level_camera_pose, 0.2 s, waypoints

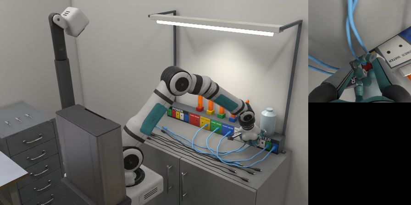R 473 834 1378, 32 88 35, 59 -47 66, 39, tips 0 28 100, 8 1 142, 16 22 108, -16 22 108, -8 1 142. Base. Camera 875, -1 39 92, 100 3 0
R618708594532588535559453566039t500500500i500500500m500500500r500500500l500500500 B500500500

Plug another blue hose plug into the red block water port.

R619708595532588535559453565039i480501485l519501486
